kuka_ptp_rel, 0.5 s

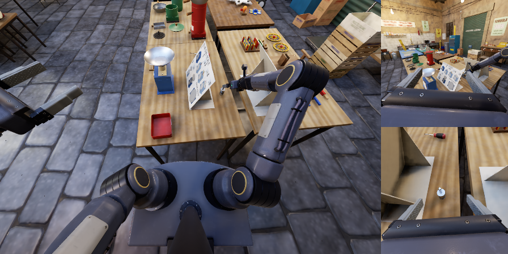R joints 8 51 -9 78 49 12 103, 700 -286 157, 67 16 -73, 23 -97 0, 110. L joints 25 -42 -22 118 58 76 81, 268 307 584, 86 -51 -7, -51 -85 -12, 110. Torso joints 574. Base. Head 0 62. Camera 36 0 788, 47 0 -88, 0 -100 0

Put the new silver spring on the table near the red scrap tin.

R: PTP_REL {A1 -0.81, A2 0.69, A3 -1.50, A4 -0.42, A5 -0.19, A6 0.37, A7 0.88}
